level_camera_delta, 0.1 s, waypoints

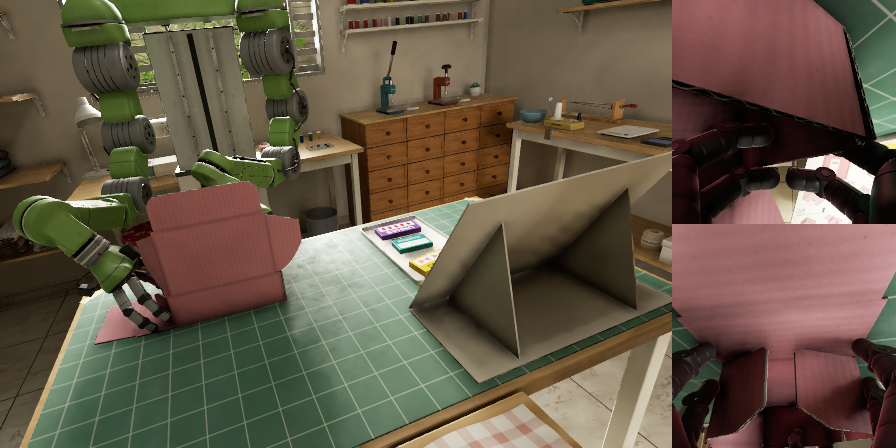R -385 429 638, 56 82 12, -20 -1 98, 112, tips 19 -64 144, 18 64 146, -18 77 145, -18 -67 147. L -153 393 698, 55 70 -46, 65 -1 76, 16, tips 18 16 128, 18 -16 128, -18 -10 127, -18 9 126. Base. Camera 453, -4 41 91, 100 9 0

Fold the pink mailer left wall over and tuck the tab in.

R501506500500499500484t497511506i500495502m500499501r500507502 L501503500500500500484t500493498i499514494m500509496r500491496 B500500500
